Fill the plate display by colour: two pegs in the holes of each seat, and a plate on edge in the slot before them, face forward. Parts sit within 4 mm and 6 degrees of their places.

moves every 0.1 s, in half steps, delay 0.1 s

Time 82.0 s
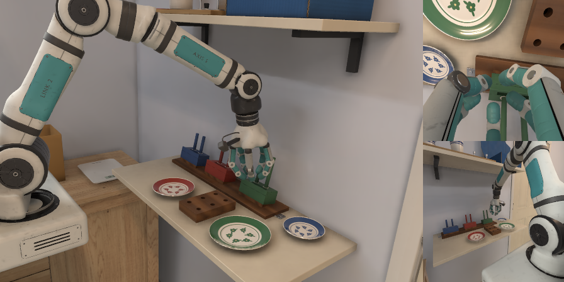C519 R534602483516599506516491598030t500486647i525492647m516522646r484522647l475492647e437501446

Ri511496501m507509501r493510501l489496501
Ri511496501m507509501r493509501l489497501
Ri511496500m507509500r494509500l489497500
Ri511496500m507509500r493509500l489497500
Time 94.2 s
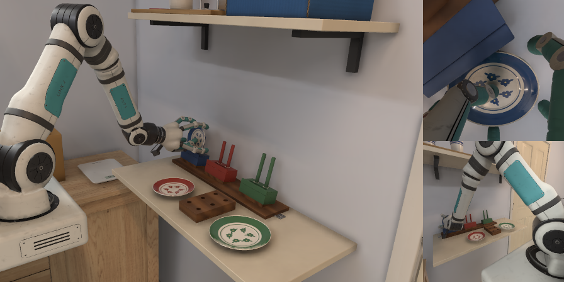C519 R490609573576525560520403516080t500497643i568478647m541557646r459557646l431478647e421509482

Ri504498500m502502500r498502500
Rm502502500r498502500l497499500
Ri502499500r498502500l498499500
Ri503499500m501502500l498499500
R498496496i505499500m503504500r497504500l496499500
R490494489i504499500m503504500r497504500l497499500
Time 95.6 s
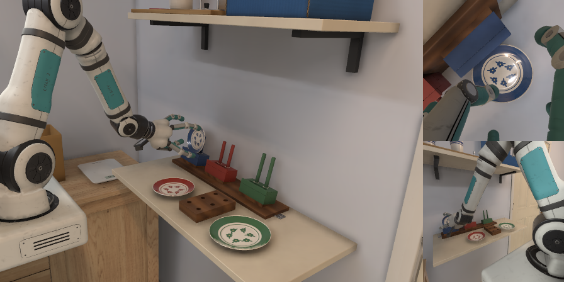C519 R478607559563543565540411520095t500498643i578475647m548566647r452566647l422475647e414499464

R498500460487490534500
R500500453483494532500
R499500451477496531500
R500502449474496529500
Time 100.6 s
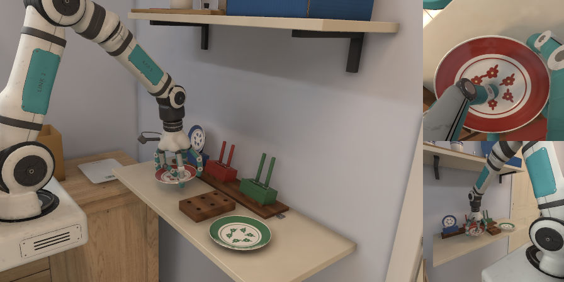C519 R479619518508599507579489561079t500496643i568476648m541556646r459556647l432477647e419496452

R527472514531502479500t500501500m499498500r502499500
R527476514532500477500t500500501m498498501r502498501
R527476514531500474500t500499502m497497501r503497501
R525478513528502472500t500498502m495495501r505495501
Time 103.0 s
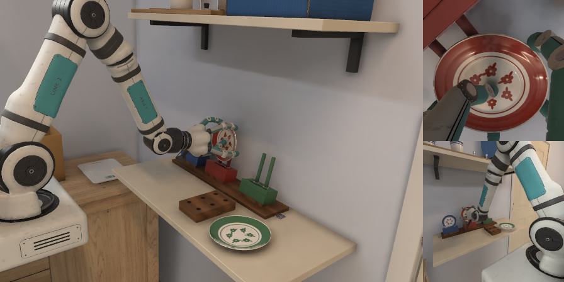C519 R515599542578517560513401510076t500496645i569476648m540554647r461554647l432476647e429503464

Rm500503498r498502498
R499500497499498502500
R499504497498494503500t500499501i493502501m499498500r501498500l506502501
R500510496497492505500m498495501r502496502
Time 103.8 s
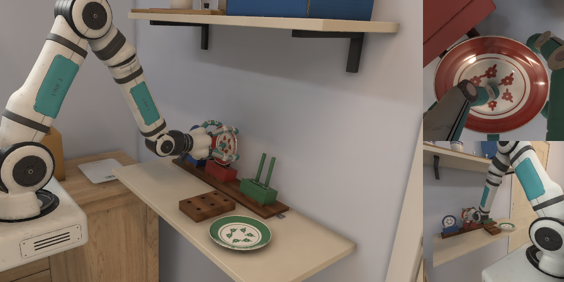C519 R515603542576520562516402512077t500498643i568477648m540555646r459555647l431477647e431503464

R498508496496498507500t500497503m498498502
R500504496495498509500t500496503r503499499
R502498497496498507500t500495504m497496501
R501498498497498505500t500493504m496496500
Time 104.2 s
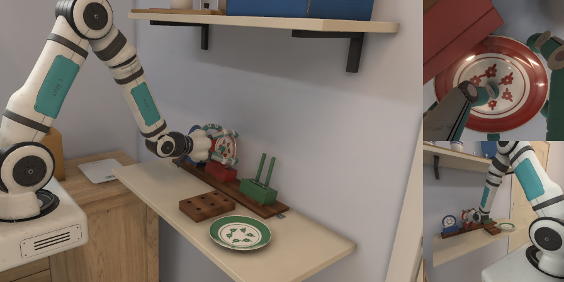C519 R515606542574524563519403515077t500498644i568477648m540555647r460555647l431477647e431503464

Rt500492504m497498500r503498500
hold
hold
Rt500501499i502499501m502502501r498502501l498499501
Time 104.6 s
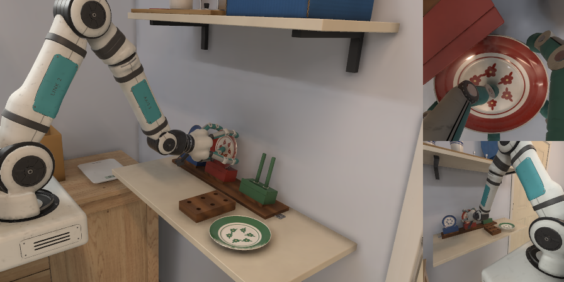C519 R515606542573528563522404517076t500497644i569476648m540555647r461555646l431477647e430503463

Rt500502497m503503500r497504500
Rm503504500r497504500
Rt500501499i504499500m503504500r497504500l497499500
Rt500499501i506499499l496499499
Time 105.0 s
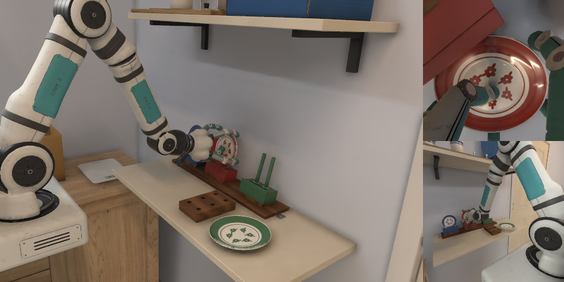C519 R515606542573528563522404517080t500498642i571476649m542557648r459558646l429476648e430503463

Ri507499498m503504499l495499499
Rt500499501i508499498m503504499r498502500l495499499
Rm503504500
Ri505499499m502503500l497499500
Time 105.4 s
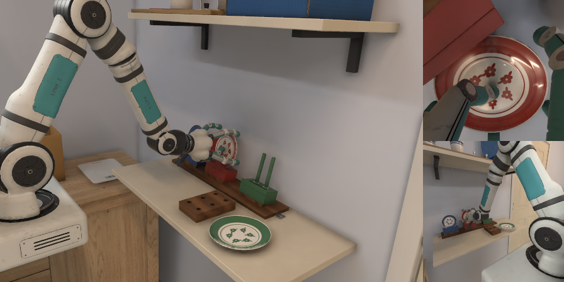C519 R515606542573528563522404517086t500498643i577474648m545561648r456561647l425475647e430503463

Ri504499499m502503500r499502500l497499500
Ri504499499m502503500l497499500
Ri504499499m502503499r499502500l497499499
R499498495i505498498m503505499r497503500l495498499
R490496489i504498499m503505499r497503500l495498499
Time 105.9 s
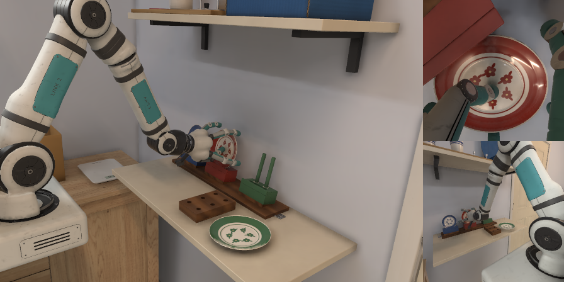C519 R515606542573528563522404517094t500497643i585473646m549568647r454564647l419474647e430503463

R481492482i503499499m503504499r497503500l496499499
R463488469m503504499r498503500l495499499
R453486454499500502500m503504499r498503500l496499499
R462488435490502508500r497504499
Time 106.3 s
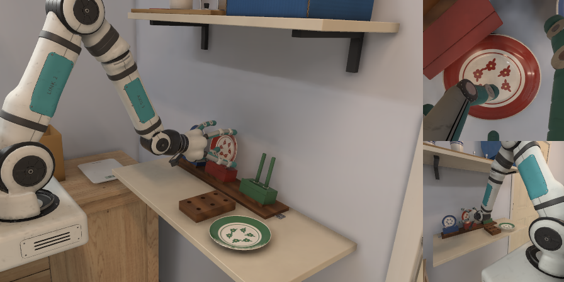C519 R509604537573528563522404517103t500497643i589471645m553574646r450568647l412472645e427501460

R483492423482504515500r497504499
R502498422475504518500r497504499
R516502426470506519500r498504499
R522504427469506521500r498503499
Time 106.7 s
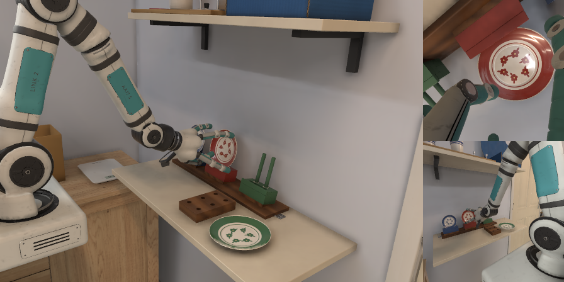C519 R506604522570544556532410530109t500497643i589471645m555576645r447573645l411471645e418495448

R522504427471506522500
R522504427472506523500
R524504428473506526500
R525506426475506527500
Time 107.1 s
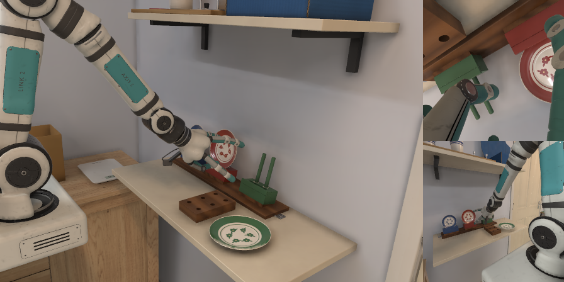C519 R511606506563565541548425546110t500497643i589471645m555576645r445575645l411471645e412493440

R526506425476506528500
R525506422477504531500
R526506420479504532500
R526506420481504533500
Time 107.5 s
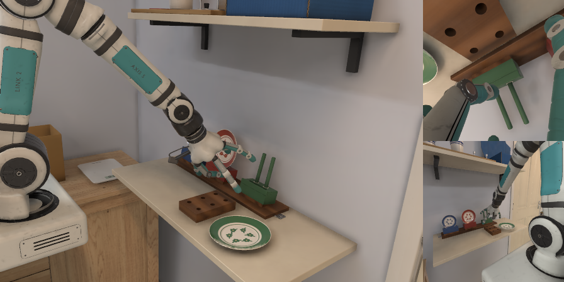C519 R515608491548583527563446555110t500497643i589471645m555576645r445575645l411471645e412493438

R526508420482502534500
R526508420485502533500
R526508420487502534500
R526508420485502533500
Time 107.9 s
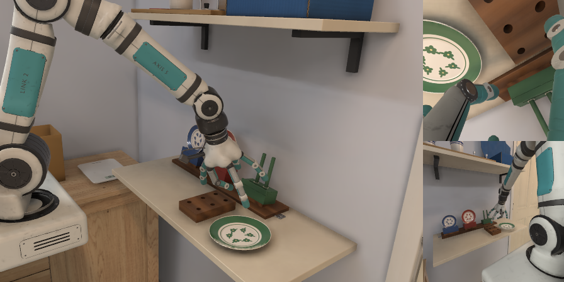C519 R520610474527595516574469559110t500497643i589471645m555576645r445575645l411471645e420494439

R526510420483502532500
R522516427482502527500
R518522439482502522500
R510526464487500513500
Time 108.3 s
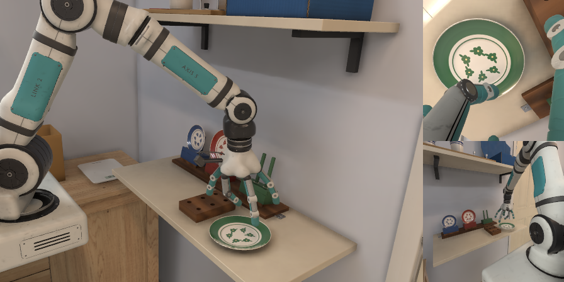C519 R525613457505600505579493560110t500497643i589471645m555576645r445575645l411471645e434499439

R503524483494500506500
R499514495
hold
hold
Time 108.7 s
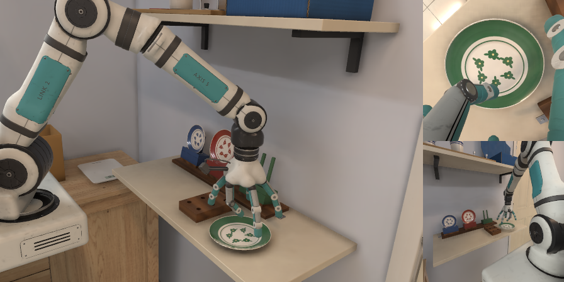C519 R526617454500600500580499560110t500497643i589471645m555576645r445575645l411471645e440501439

hold
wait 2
R496500502
hold
hold
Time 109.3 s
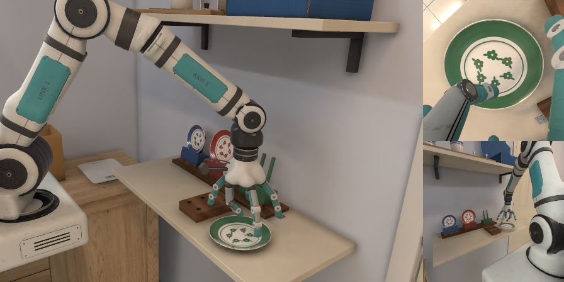C519 R526617454501600500580499561110t500497643i589471645m555576645r445575645l411471645e440501439

hold
R499510497
R501526498
R501546498499500502500
R498554499
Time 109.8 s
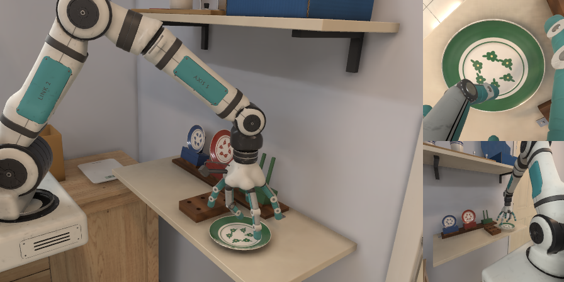C519 R526619454501600500580499561110t500497643i589471645m555576645r445575645l411471645e441502440

R498548499
R498534499
R497518498
hold
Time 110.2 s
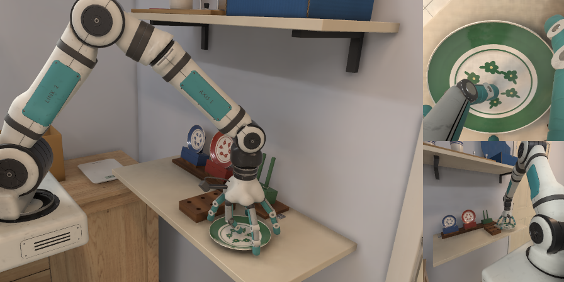C519 R526630454500600500580500561110t500497643i589471645m555576645r445575645l411471645e447505441

R498498499
hold
Ri496501501m499498500r503496501l504501501
Rm499499500r502497501l503501501
Ri496501501m499498500r502497501l503501501
Ri496501501m498498501r502497501l503501501
Ri496501500m498497500
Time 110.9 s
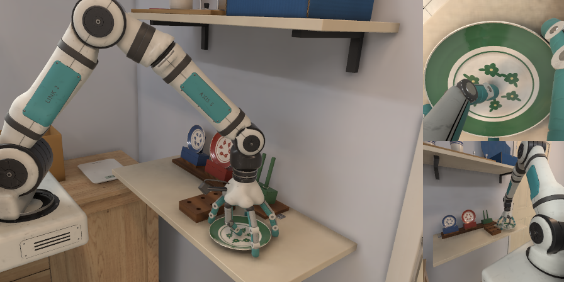C519 R526631454500600500580500561105t500497643i584473646m553573645r448572646l414472646e447505441

Ri496501500m498497500r502497500l503501500
Ri496501500m498497500l503501500
Ri494502501m497496501r502497500l503501500
Ri491503502m497496501r502496500l504501500
Ri489504503m497496501r503495501l505501501
Ri488505503m497496500r504494501
Rm497495500r507492502
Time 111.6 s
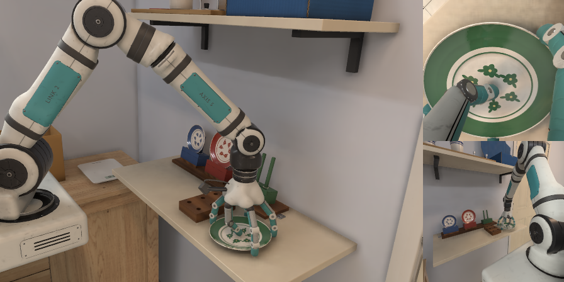C519 R526631454500600500580500561098t500497643i579474646m549568646r450568646l418473645e447505441

Rt500501501m497495501r509491503l506502502
R498496499m495493502r510491503l506503502
R498486499
R498470499501500498500t500499499m498497501r504495501
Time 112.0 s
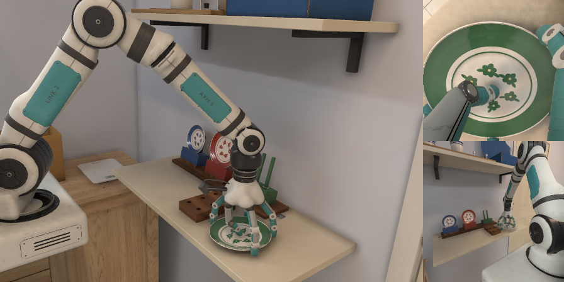C519 R526631454500600500580500560095t500498644i579474646m548566646r451567646l417473645e447505441

R500448504504500493500t500498499m497497502r506494502
R502432513509500489500t500497499m496496502r507492502
R502436524513500482500t500499500m495495502r509491503
R503450534514500476500i489506503m494494502
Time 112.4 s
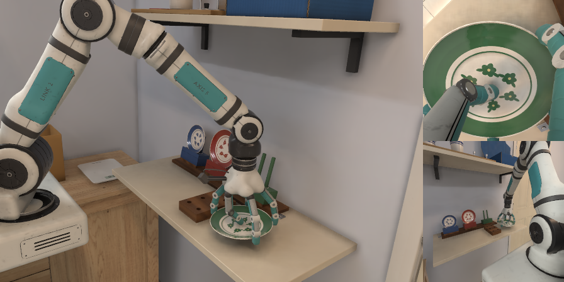C519 R527622456504600503580495560096t500497643i579473646m548566647r451567646l417473645e441502439

R504462540509500468500t500501501m493494502r510491503l506502502
R503468541503500464500
R502474543499500462500
R503476541502500462500
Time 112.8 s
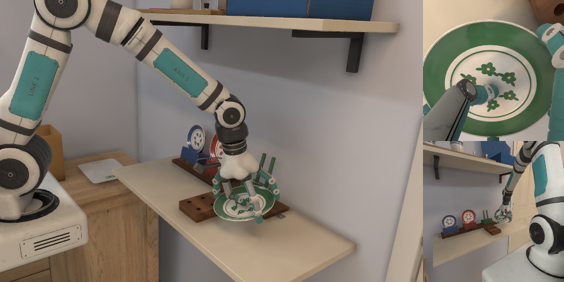C519 R528614463522597509577477559094t500497643i579473646m547565647r452566646l417472645e429497439

R504474540506500462500
R504474540513500463500
R504476540516498465500
R505476538519496467500
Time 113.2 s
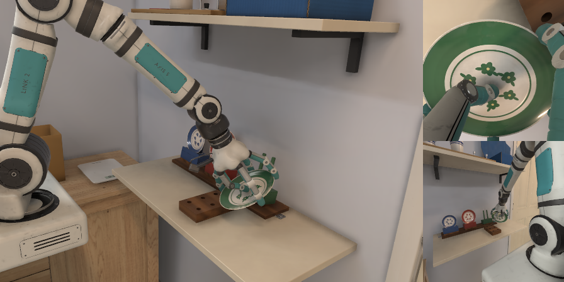C519 R530608473551585513566452558093t500497643i579473646m547564647r452565646l417472645e420494439

R505476538523494469500
R505478538523494469500
R505478538523494469500
R505480538525494470500
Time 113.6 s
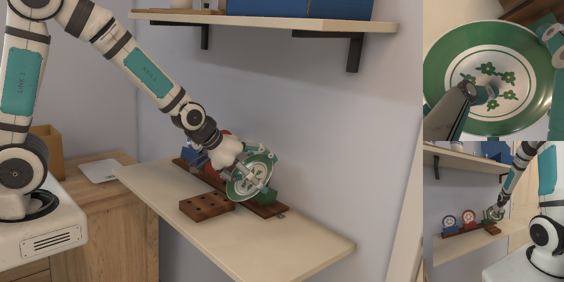C519 R532603481566571525552432552093t500497643i579473646m547564647r452565646l417472645e417494439

R506480536527494474500
R506480534528492477500
R508482530530490481500
R509486528531488483500
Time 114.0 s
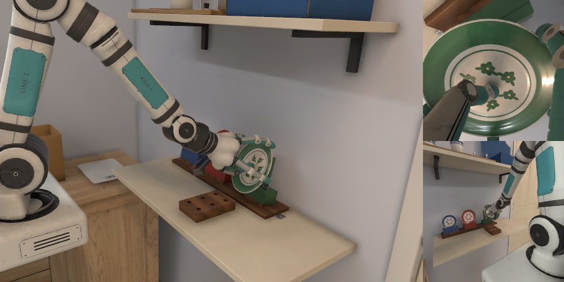C519 R534599490577550539535415540093t500497643i579473646m547564647r452565647l417471645e420494440

R511488528531488486500
R515490530530488488500
R525496536526492488500
R534502541520494486500
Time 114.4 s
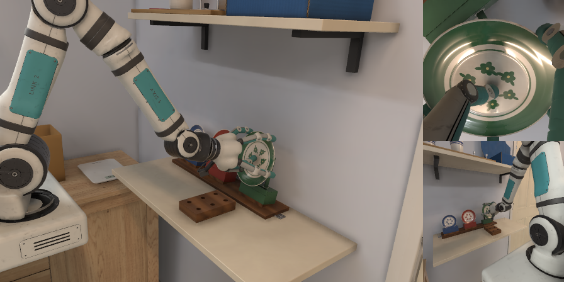C519 R537595498578528556521404519092t500497643i579473646m547564647r452565647l417471645e429497442

R531504534511498490500
R523504523
R511500509501500498500
hold
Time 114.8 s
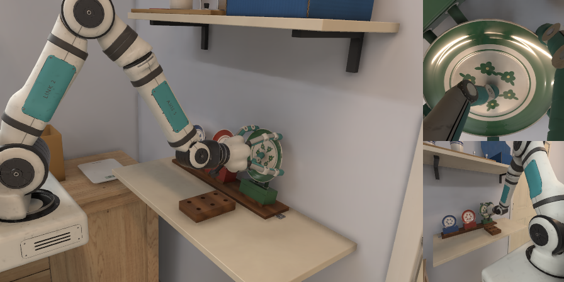C519 R543596506578518559514402511092t500497643i579473646m547564647r452565647l417471645e439502447

hold
Rm501501499r502499500
Rm501502498
Rm501503497r504498500
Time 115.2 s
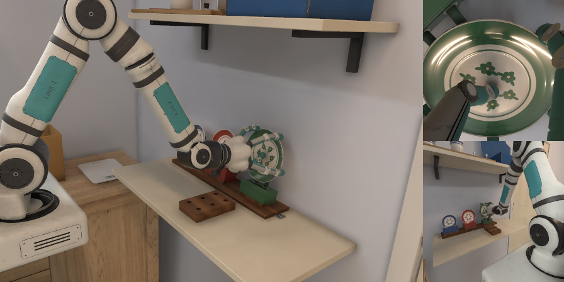C519 R544597506578518560514402511094t500498643i579474646m548565647r451566646l417472645e439502447

Rt500499501r506496501
R499496497t500498501m499500499r507494501
Rt500497501m499498501r509492502l507502502
hold
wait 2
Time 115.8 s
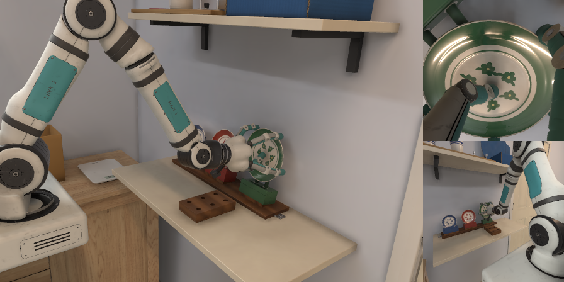C519 R544596506578518560514402511095t500497643i579474646m548566645r452566645l417472645e439502447

R499504497501498498500
R500512500
R499518497502498501500
R495518497
R494518494
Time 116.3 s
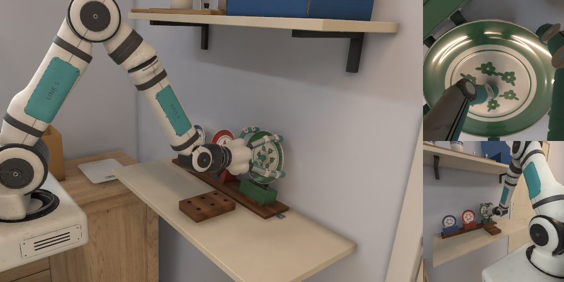C519 R544599506578517561514402511094t500496643i580474646m548566645r453566646l417472645e442503448

R495514497497500501500
R499512497495498504500
R499506497495498509500
R499502497495498509500
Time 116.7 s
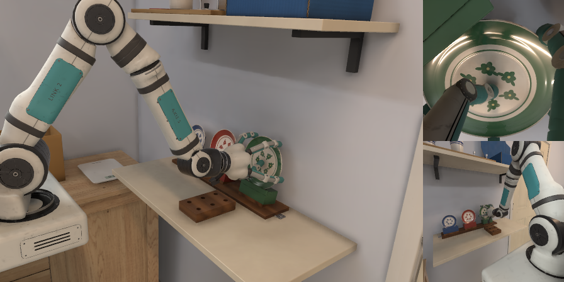C519 R543603506577520561515402512094t500496643i580474646m548566645r453566646l417472645e443504448

R501500498496498507500
hold
Rt500502500m499498502r500498502
Rt500503500m498497503r500496502
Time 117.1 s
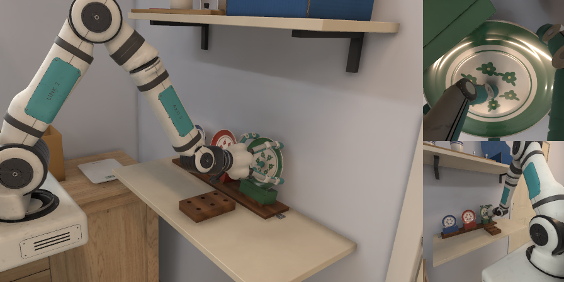C519 R544603506575525561520403515095t500496643i580474646m548566645r453566646l418472645e442504447

Rt500503500r501494503
Rt500501500i503499500m500500502r499499502l493498498
Rt500499500i505498499m504504499r498503500l490497496
Ri506498499m507508497r497507498l488496495
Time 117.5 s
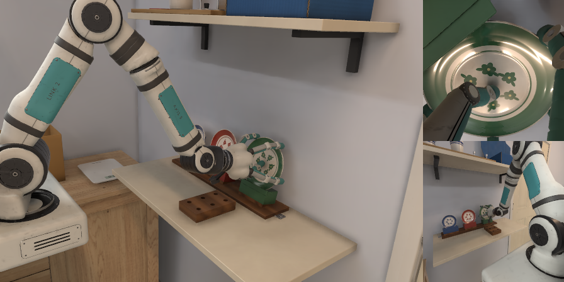C519 R544603506575525561520403515095t500499644i580475646m548567647r450567647l416472645e442504447

Ri506498498m507509496r495510496l495498498
R498498499m504506498r496506498l500500501
Ri504498499m502503499r497503499l503501502
Rr498501500
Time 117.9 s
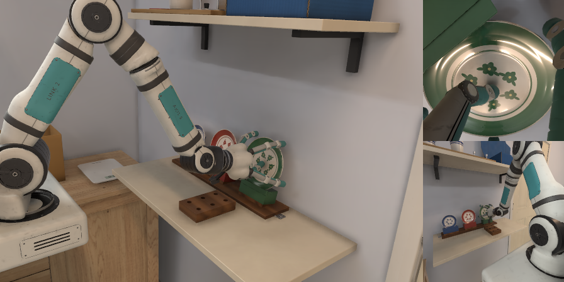C519 R544603505575525561520403515110t500498643i587472645m555575644r446576644l407469642e442504447

Ri502499500r499501500
Rm500501500l501501501
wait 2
R491496492
R480492483
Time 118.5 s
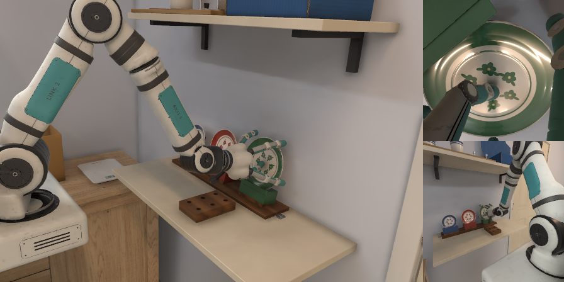C519 R543603505575525561520403515113t500498643i591471644m556577644r444577644l410470644e442504447

R462486470
R447482459499500502500
R438472452494498506500
R435462450492498509500
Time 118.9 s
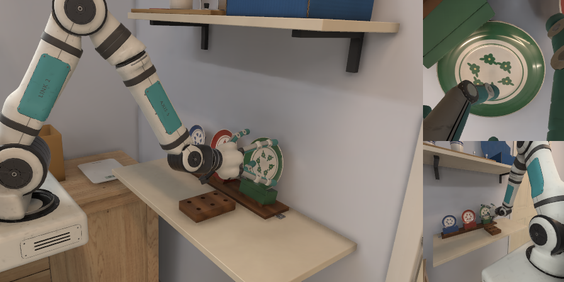C519 R535601499575526561521404516113t500498643i591471644m556577644r444577644l410470644e436500444

R438458452491500511500
R446460458491500511500
R461470468494500510500
R477480480496500507500
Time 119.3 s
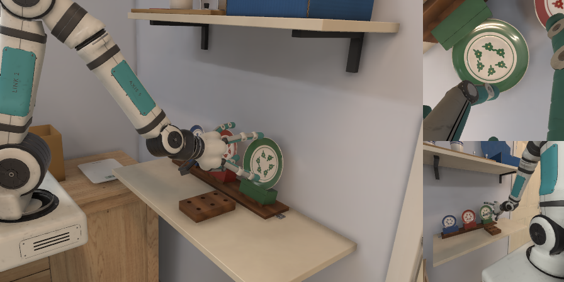C519 R522593489572536560528407522113t500498643i591471644m556577644r444577644l410471644e415493436

R492490490
R498496496499500502500
hold
hold
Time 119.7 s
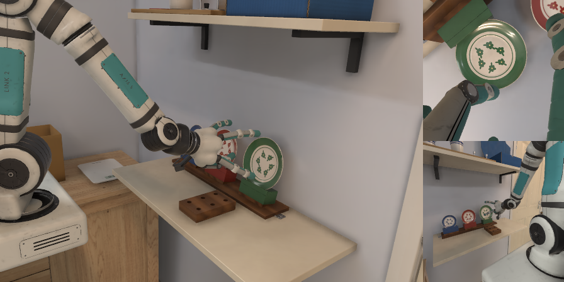C519 R520591488571538559530408523113t500498643i591471644m556577644r444577644l410471644e408492434

R500500500
hold
hold
hold
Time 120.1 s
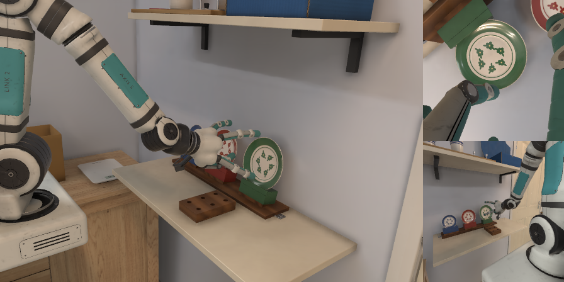C519 R520591488571538559530408523113t500498643i591471644m556577644r444577644l410471644e408492434

hold
hold
hold
hold
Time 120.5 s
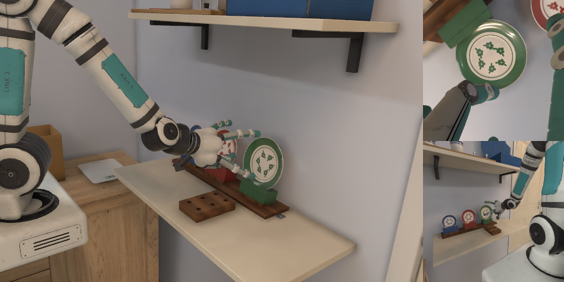C519 R520591488571538559530408523113t500498643i591471644m556577644r444577644l410471644e408492434

done
